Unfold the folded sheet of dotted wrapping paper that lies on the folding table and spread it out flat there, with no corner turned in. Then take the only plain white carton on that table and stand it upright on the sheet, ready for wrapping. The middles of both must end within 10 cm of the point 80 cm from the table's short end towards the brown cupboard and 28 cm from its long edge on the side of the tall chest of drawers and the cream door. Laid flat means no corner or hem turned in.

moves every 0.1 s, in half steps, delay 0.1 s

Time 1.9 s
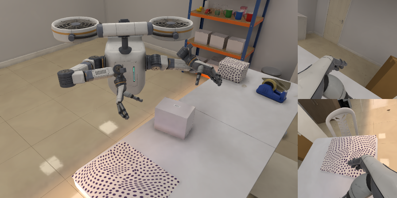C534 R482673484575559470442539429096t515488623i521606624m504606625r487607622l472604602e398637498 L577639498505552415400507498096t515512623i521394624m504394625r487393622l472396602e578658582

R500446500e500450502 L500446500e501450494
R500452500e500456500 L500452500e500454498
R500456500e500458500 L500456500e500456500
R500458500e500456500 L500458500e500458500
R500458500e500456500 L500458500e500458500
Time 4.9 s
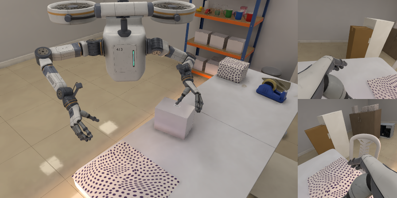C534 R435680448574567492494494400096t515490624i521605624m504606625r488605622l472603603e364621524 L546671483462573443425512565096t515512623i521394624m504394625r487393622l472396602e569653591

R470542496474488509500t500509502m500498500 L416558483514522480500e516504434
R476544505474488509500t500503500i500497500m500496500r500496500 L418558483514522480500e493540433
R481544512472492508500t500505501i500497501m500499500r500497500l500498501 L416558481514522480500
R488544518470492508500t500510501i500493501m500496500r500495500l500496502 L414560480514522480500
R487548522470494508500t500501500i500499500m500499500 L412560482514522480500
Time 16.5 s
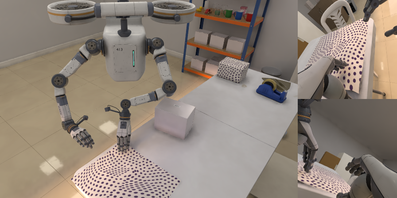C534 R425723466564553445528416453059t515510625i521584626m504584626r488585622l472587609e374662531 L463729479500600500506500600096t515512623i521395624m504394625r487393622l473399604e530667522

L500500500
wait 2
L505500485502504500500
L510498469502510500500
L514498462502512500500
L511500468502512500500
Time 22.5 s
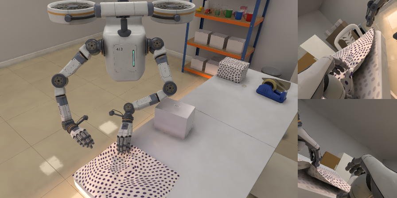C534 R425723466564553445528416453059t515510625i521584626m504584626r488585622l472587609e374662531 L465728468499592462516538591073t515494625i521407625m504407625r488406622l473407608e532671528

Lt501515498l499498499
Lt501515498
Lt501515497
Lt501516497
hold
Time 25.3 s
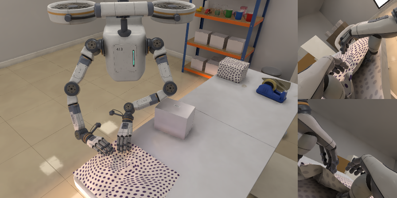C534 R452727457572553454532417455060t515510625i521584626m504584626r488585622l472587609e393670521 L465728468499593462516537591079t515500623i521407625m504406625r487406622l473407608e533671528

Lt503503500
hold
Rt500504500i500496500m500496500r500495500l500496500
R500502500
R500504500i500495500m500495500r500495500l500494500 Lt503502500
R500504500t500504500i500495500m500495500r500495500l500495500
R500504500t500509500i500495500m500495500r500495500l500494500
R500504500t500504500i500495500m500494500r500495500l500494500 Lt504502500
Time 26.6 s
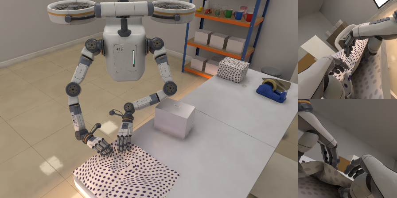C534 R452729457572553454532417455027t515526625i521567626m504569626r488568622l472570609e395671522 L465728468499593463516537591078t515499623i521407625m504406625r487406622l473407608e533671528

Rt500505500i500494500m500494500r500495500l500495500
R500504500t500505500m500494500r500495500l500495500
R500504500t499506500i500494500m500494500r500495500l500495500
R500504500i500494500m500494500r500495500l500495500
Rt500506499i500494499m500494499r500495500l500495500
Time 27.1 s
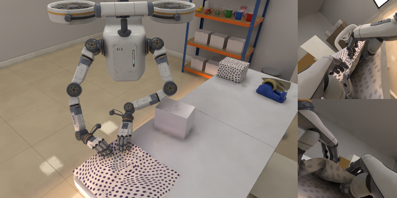C534 R452730457572553454532417455009t515535625i521559626m504558626r488560622l472562609e396672522 L465728469499593463517537592077t515498623i521407625m504406625r487406622l473407608e533671528

Rt500507499i500493499m500494499r500495500l501495500 Lt504500501
R500502498i500494500m500495500r500495500l501495500
Rt500505500m500495500r500495500l500495500
Rt500506500i500494499m500494500r500494500l500495500
Rm500493498r500494500l500495500
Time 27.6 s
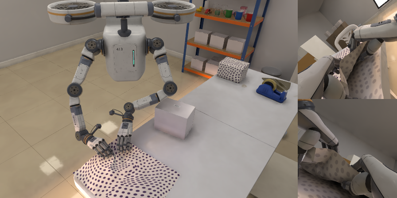C534 R452730457572553454532417455000t515539625i521552626m504553627r488552622l472554609e397672522 L465728469499593463517537592077t515498624i521407625m504406625r487406622l473406608e533671528

Rt501512496i499492497m500495497l500495500
Rt502521492i499488495m501493496 Lt503501501
R498502498t503527488i498484493m501491495
hold
Rt503526489
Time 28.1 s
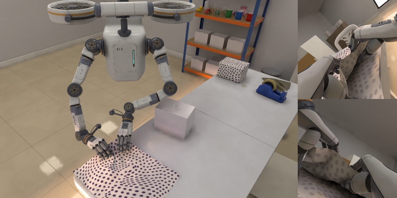C534 R452730457572553454532417455000t515540625i523550626m504551627r488547622l472549609e397672522 L465728469499593463517537591077t515498625i521407625m504406625r487406622l473406608e533671528

Ri496486494 Lt504502500
hold
hold
Ri493489495 Lt504503499
hold
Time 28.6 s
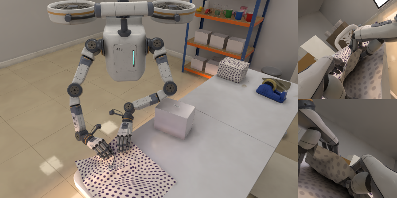C534 R452730457572553454532417455000t515541625i526548625m504550626r488547622l472549609e397672522 L465728468499593463516537591077t515499625i521407625m504406625r487406622l473406608e533671528

hold
Ri497487494m501493496 Lt503503500
hold
hold
Ri494489495
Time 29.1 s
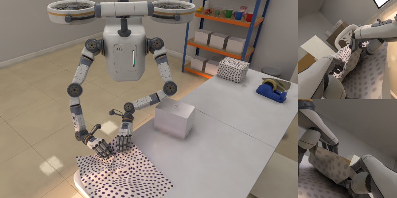C534 R452730457572553454532417455000t514542625i526547625m504550626r488547622l472549609e397672522 L465728468499593463516537591078t515499624i521407625m504406625r487406622l473406608e533671528

hold
hold
L502514500498500500500
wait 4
L505496505502494500500
L511480508504488501500t503504500i500499500m500499500l500498499e507494495
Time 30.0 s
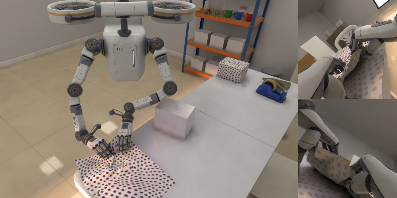C534 R452730457572553454532417455000t514542625i526548625m504551626r488547622l472549609e397672522 L465728468499593463516537592078t516499624i521407625m504406625r487406622l473406608e533671528

L515466507504486503500t500502501
L520464510507484504500t498504500i500495500m500495500r500495500l499494498
L529468516511478504500t497502500
L539474520513474505500t498504500i500494500m500494500r500493500l499493497
L544480523516472503500t499505500i500495500m500495500r500495500l500496498
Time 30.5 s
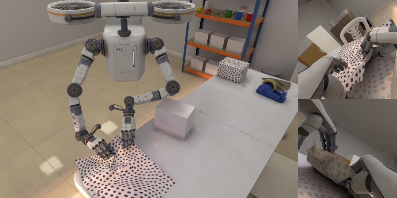C534 R452730457572553454532417455000t514542625i526548625m504551626r488547622l472549609e396672522 L471720472502596470500530596088t516505624i521402625m504402625r487401622l472401605e536670528

L546482524516472503500t500505499i500495500m500495500r500495500l500496498
L548490522517470506500m500496500
R500500502 L550500523517470506500t500503499i500498499r500497500l500498499e518496510
R496488501506506493500 L550508523517470506500e518496510
R489476502510514484500 L551512521515470505500m500498500r500498500l500499499
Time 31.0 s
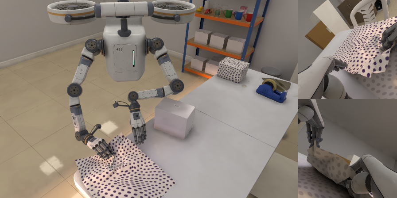C534 R452729457572552454530417453000t514542625i526548625m504551626r488547622l472549609e395671522 L486718480502599488470512595096t515511623i521398625m504395626r487394622l472396603e543669532

R485466503511518478500 L551516521516470503500t500501500
R483462503512520474500e465490513 L547518520516472503500
R484462501512520474500 L530512512510484502500
R484464499511518476500 L511504504504494501500
R482462496511516476500
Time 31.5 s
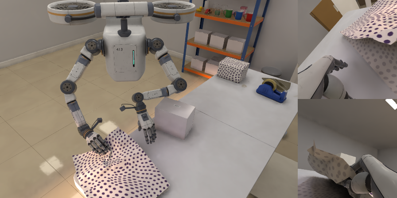C534 R448719457573541446502419441000t514542625i526548625m504551626r488547622l472549609e385669526 L496721484501600499452501588096t515512623i521399626m504394626r487393622l473399604e546670535

R481462494511516476500
R479462492511514478500
R478460489509514477500
R478462487509512477500
R478464487509512477500
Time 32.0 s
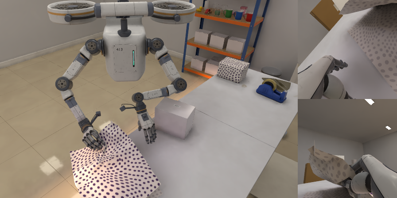C534 R442708454573531439477428435000t514542625i526548625m504550626r488547622l472549609e379666530 L495721484501600499452501588096t515512623i521399626m504394626r487393622l473399604e546670535

R477466485509512477500
R475466483509512477500
R474468478509512477500
R472468478509512477500
R472468478507510477500
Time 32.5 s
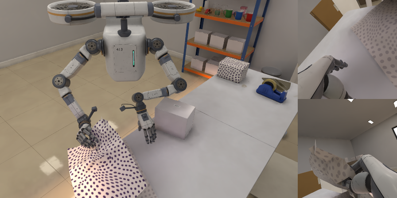C534 R435698449571521433455441433000t514542625i526548625m504550626r488547622l472549609e375663532 L495721484501600499452501588096t515512623i521399626m504394626r487393622l473399604e546670535

R473472480506510479500
R484482487505506487500
R495494495
hold
hold
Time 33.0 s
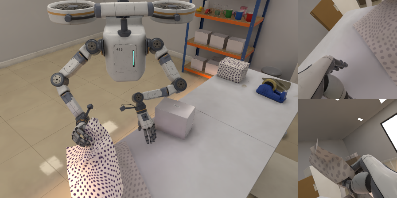C534 R431694446570517431447448433000t514542625i526548625m504550626r488547622l472549609e374662532 L495721484501600499452501588096t515512623i521399626m504394626r487393622l473399604e546670535

hold
hold
hold
R502500500
hold
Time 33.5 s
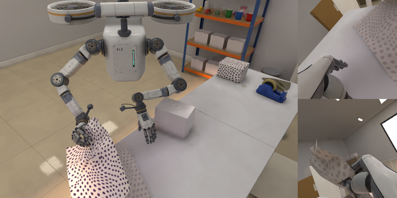C534 R431694446570517431447448433000t514542625i526548625m504550626r488547622l472549609e374662532 L495721484501600499452501588096t515512623i521399626m504394626r487393622l473399604e546670535

hold
hold
hold
hold
hold
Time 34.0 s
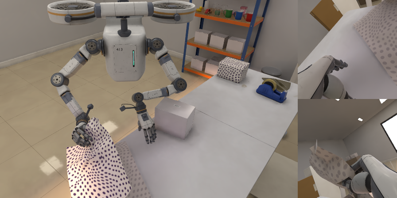C534 R432694446570517431447448433000t514542625i526548625m504550626r488547622l472549609e374662532 L495721484501600499452501588096t515512623i521399626m504394626r487393622l473399604e546670535

hold
hold
hold
L475502470500508500500
L449504442500516500500
L439504430500518500500
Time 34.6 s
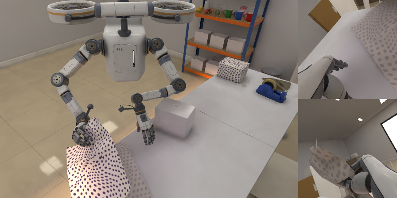C534 R432694446570517431447448433000t514542625i526548625m504550626r488547622l472549609e374662532 L490722478501600499457501590096t515512623i521399626m504394626r487393622l473399604e541670531

L442504433500518500500e448490456
L442502433500518500500e446486456
L440502433500518500500e443486462
L442504433498518502500e440486465
L444504435498518502500
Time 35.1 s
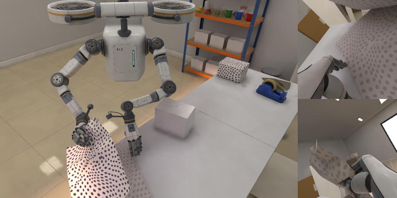C534 R432694446570517431447448433000t514542625i526548625m504550626r488547622l472549609e374662532 L474723460501600499473501596096t515512623i521399626m504394626r487393622l473399604e526667520

L450510445498514500500
L456516456500510500500
L467526471500506502500
L479532485498502502500
L489532496
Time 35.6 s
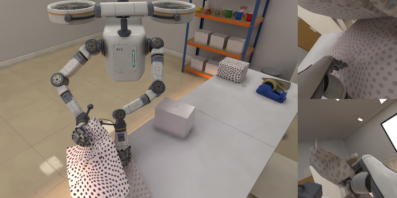C534 R432694446570517431447448433000t514542625i526548625m504550626r488547622l472549609e374662532 L463728450500600499481501598096t515512623i521399626m504394626r487393622l473399604e511665517

L494524499e486498499
L498520500e493494494
L502516498e495494497
L502510500e496498499
hold
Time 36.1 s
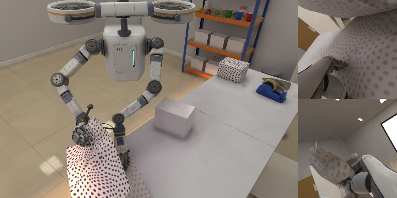C534 R432694446570517431447448433000t514542625i526548625m504550626r488547622l472549609e374662532 L462733450500600498481502598096t515512623i521399626m504394625r487393622l473399604e509664517

Lm501500500
R500500500
hold
hold
hold
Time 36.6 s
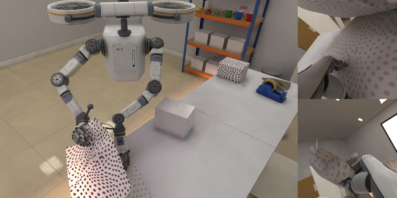C534 R432694446570517431447448433000t514542625i526548625m504550626r488547622l472549609e374662532 L463733450500600498481502598096t515512623i521399626m504393625r487393622l473399604e509664517

hold
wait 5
L500506500
R500500500500500498500 L500508500
R496496497501502494500 L505508503
R493492494502502490500 L511508506i500494498
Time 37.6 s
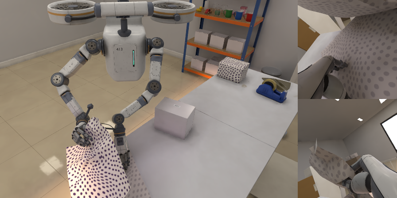C534 R431694446570516431446449433000t514542625i526548625m504550626r488547622l472549609e374662532 L462733449500600498481502598096t515513623i521399626m504394625r487393622l473399604e508664517

R489488492505500487500 L519508508502498500500
R488486491506500483500 L523508507
R486486489506502481500 L525508507i500499499m499501500
R484486487506504481500 L529508510502496498500t499499500
R480488486507504477500 L531508510
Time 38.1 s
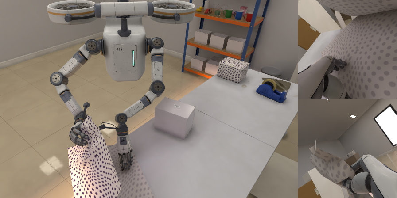C534 R428690443571508430437462432000t514542625i526548625m504550626r488547622l472549609e373661532 L467733451500600498480502598096t516513623i521397625m505393625r487393622l473399604e514665517

R480488486509502475500 L533508509502496498500t498499500m499501501
R479492483510504473500 L535508509502496500500m498501501
R478494479510504473500 L538506512502496500500
R478500479512504472500 L540508512502496498500
R478500479512504472500 L538508512502496498500m499502501
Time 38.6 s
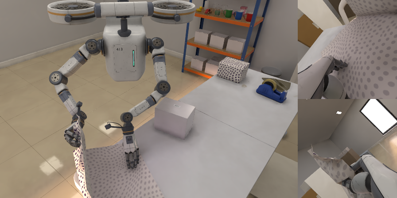C534 R422688438569497428428485432000t514543625i527548625m504550626r488547622l472549609e372660532 L476733453500600498477502597096t515512623i521398625m503393625r487393622l473399604e522666519

R480506478514504472500 L538508512502496500500i500496499
R481512476516506471500 L540508512502496500500
R483516476516506471500i493489495 L542508513504496501500e535496507
R484520478516504471500 L542508513504494499500
R484520476518504471500e504496489 L544508513t500499500m500503501
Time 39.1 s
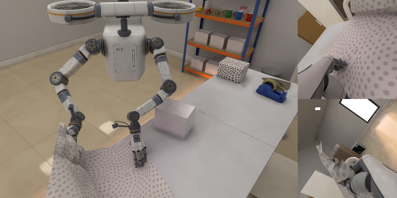C534 R417690432564489424425515435000t513543624i522550625m504550626r488547622l472549609e374661531 L485733455500600498474502597096t514512623i521394624m504393625r487393622l473399604e531666521

R484520476520504472500i497486494 L544508515502496500500t501500500
R487524475520504472500 L544508513502494500500
R491528476520504472500 L540508512
R492530478522504474500 L540508512504496499500
R492532478521502476500 L540508514504496501500m499503500
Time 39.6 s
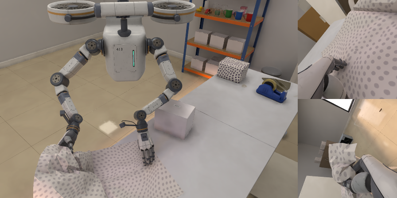C534 R413697426558487419431546444000t512543624i521550626m504550626r488547622l472549609e376661528 L495733458501600497471503596096t515513623i521394624m504393626r487393622l473399604e539665525

R496534479521502476500 L538508514504494501500t500499500
R498536481521502478500 L536508512
R500536482519502479500 L534506511504496501500t500498500m498502501
R503536484518502481500 L532506511502496500500
R505534487518500481500 L531506510
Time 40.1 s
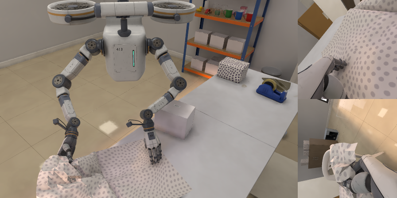C534 R412706420554490416442568455000t513543624i521550626m504550626r488547622l472549609e380662524 L504733460500600497468503595096t515511623i521394624m503394625r487393622l473398604e546664529

R505534487518500483500 L528506512504496501500t500501501e519492506
R504532489515500485500 L527506510
R508530491513500488500 L525508509t500501500m499501500
R506524493512500490500 L521508508502496498500
R506520493510500492500 L517506508m500501501
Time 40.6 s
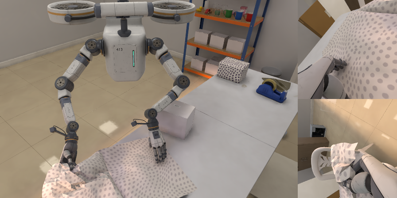C534 R414714418553494415452581465000t513543624i520551626m504550626r488547622l472549609e384663521 L510733462501600497466503594096t515512623i521394624m503394625r487393622l473398604e550663531

R501512494505500495500 L511506504
Lm500500501
R500502500
hold
L504508503504500501500
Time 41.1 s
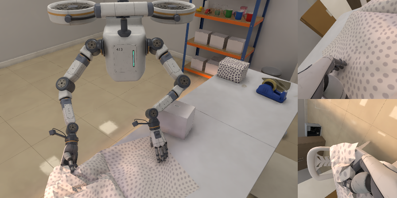C534 R414716417553495415454582466000t513543624i520551626m504550626r488547622l472549609e385664520 L511733462501600497465503594096t515512623i521394624m504394626r487393622l472398604e550663531

hold
Lm500499500
R498502498
Lt500499499
Lt500498500
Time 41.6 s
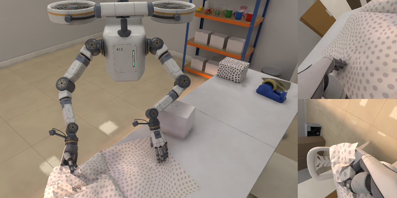C534 R414716417553495415454582466000t513543624i520551626m504550626r488547622l472549609e385664520 L511733462501600498466503594096t515512623i521394624m504394625r487393622l472398603e550663531

L502506502t500496500
Lt500496502
hold
Lt500497501
Lm501500500
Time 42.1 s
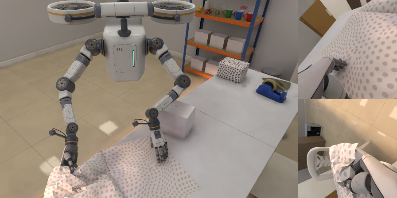C534 R414716417553495415454582466000t513543624i520551626m504550626r488547622l472549609e385664520 L511733462501600498465502594096t515509624i521394624m504393625r487393622l472397603e550663531

Lt501498500
Lt501500500
Lm500501501
hold
Lm500501501
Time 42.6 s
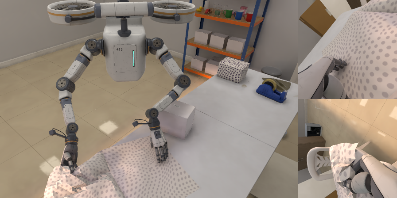C534 R414716417553495415454582466000t513543624i520551626m504550626r488547622l472549609e385664520 L511733462501600498465502594096t516509623i521394624m504393625r487393622l472397603e550663531

hold
hold
hold
hold
Lt500499500
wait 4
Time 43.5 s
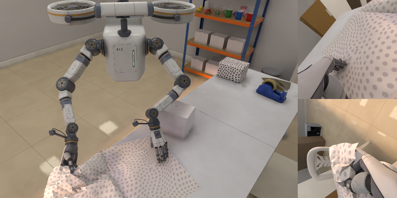C534 R414716417553495415454582466000t513543624i520551626m504550626r488547622l472549609e385664520 L511733462501600498465502594096t515509623i521394624m504393625r487393622l472397603e550663531

hold
hold
hold
Lm500501500
hold
hold
Lm500502501
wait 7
Lt501499500
hold
hold
hold
Lm499502501
hold
hold
hold
hold
Lt500499501m500502500
hold
hold
Lt500500499
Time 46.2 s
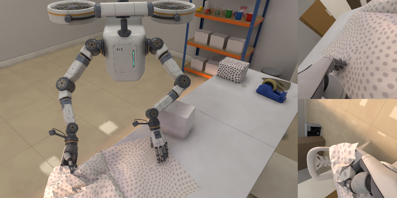C534 R414716417553495415454582466000t513543624i520551626m504550626r488547622l472549609e385664520 L511733462501600498466502594096t516508624i521394624m504394625r487393622l472397603e550663531

Lt500500499
hold
Lt499501501
Lt499503501m500501501
Lt499503500
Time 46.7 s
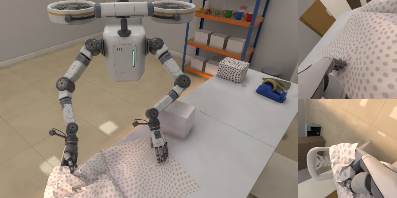C534 R414716417553495415454582466000t513543624i520551626m504550626r488547622l472549609e385664520 L511733462501600498465502594096t516508624i521394624m504395625r487393622l472397603e550663531

Lt499505498
L501508504t499505498
Lt500505499
hold
Lm500500501
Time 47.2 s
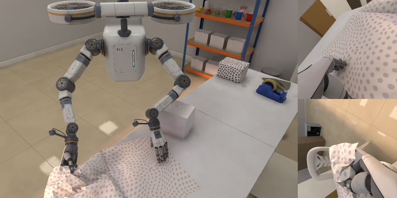C534 R414716417553495415454582466000t513543624i520551626m504550626r488547622l472549609e385664520 L511733462501600498465502594096t515514623i521394624m504394625r487393622l472397603e550663531

hold
Lm501499501
Lt500499500
Lt500498501
Lm500499500
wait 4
Lt500499500m500501500
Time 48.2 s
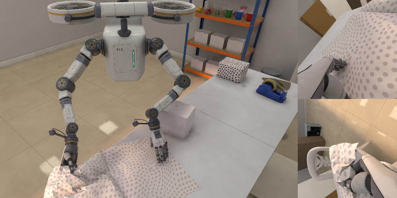C534 R414716417553495415454582466000t513543624i520551626m504550626r488547622l472549609e385664520 L511733462501600498465502594096t515513623i521394624m504393625r487393622l472397603e550663531

hold
hold
Lt500498501
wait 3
Lm499502501
hold
hold
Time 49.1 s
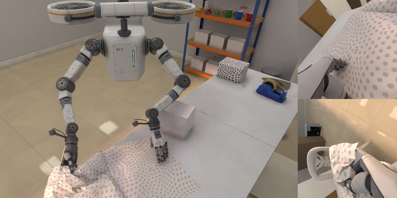C534 R414716417553495415454582466000t513543624i520551626m504550626r488547622l472549609e385664520 L511733462501600498465502594096t515512623i521394624m504393625r487393622l472397603e550663531

Lt500499500
hold
Lm500502501
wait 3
Lm500502501
Lt500498500
hold
Lt501498500
Lt501498500
R500502500 Lt501497500
R500502502t504517493i500489496m500496497r500502500l500502500 Lm500502500
R497502504t503507497i500497498m500500498r500505500l500505500
